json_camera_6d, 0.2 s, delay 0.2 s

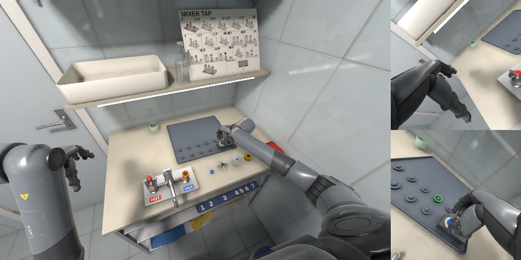R 160 60 840, -4 71 70, -40 -66 64, 31, tips 17 23 124, 26 70 125, 6 72 124, -13 40 66. L -368 131 461, 0 73 68, 26 65 -71, 96, tips 17 13 122, 29 -106 123, 6 -107 125, -18 -107 121. Base. Camera 682, 0 -73 -68
{"right": {"position": [0.160, 0.060, 0.840], "rotation": [-0.915, 0.260, -0.309, -0.402, -0.656, 0.638], "gripper": 0.031, "thumb": [0.017, 0.023, 0.124], "index": [0.026, 0.070, 0.125], "middle": [0.006, 0.072, 0.124], "ring": [-0.013, 0.040, 0.066]}, "left": {"position": [-0.368, 0.131, 0.461], "rotation": [0.964, -0.181, 0.192, 0.264, 0.654, -0.709], "gripper": 0.096, "thumb": [0.017, 0.013, 0.122], "index": [0.029, -0.106, 0.123], "middle": [0.006, -0.107, 0.125], "ring": [-0.018, -0.107, 0.121]}, "base": [0.000, 0.000, 0.000]}

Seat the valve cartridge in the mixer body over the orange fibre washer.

{"right": {"position": [0.160, 0.071, 0.851], "rotation": [-0.915, 0.261, -0.309, -0.403, -0.657, 0.638], "gripper": 0.034, "thumb": [0.017, 0.021, 0.124], "index": [0.026, 0.072, 0.125], "middle": [0.006, 0.072, 0.125], "ring": [-0.013, 0.040, 0.067]}, "left": {"position": [-0.367, 0.131, 0.461], "rotation": [0.964, -0.182, 0.192, 0.264, 0.654, -0.709], "gripper": 0.096, "thumb": [0.017, 0.013, 0.122], "index": [0.029, -0.106, 0.123], "middle": [0.006, -0.107, 0.125], "ring": [-0.018, -0.107, 0.121]}, "base": [0.000, 0.000, 0.000]}
